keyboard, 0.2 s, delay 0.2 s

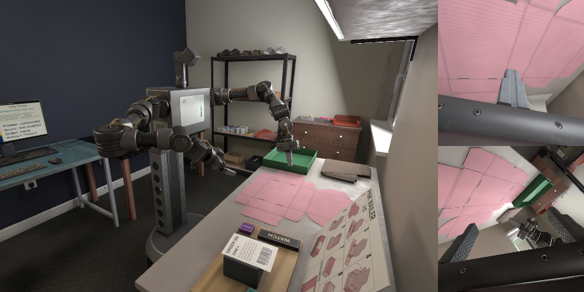R 34 382 920, 59 54 60, -44 -42 80, 110. L 383 457 1097, 11 92 -37, 83 -29 -47, 0. Base. Camera 1374, 0 31 95, 100 0 0

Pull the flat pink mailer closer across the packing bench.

R> d19 r1 w34 k6 q7 l1
